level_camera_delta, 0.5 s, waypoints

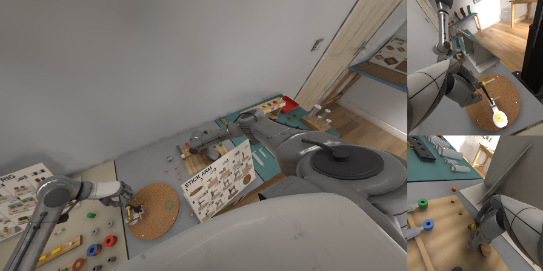R 74 835 443, 5 100 8, 84 0 -54, 14, tips 16 29 122, 18 72 124, 7 47 80, -11 43 71. L -341 637 129, 10 98 -19, -88 0 -48, 11, tips 16 -37 134, 24 -64 135, 7 -64 135, -11 -65 131. Base. Head -24 52. Camera 851, 0 79 61, 100 0 0

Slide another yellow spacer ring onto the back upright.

R500509501499500500500t500501500i500500500m500500500r500500501 L500500500500500500499t500500500m500500500r500500500 B500500500
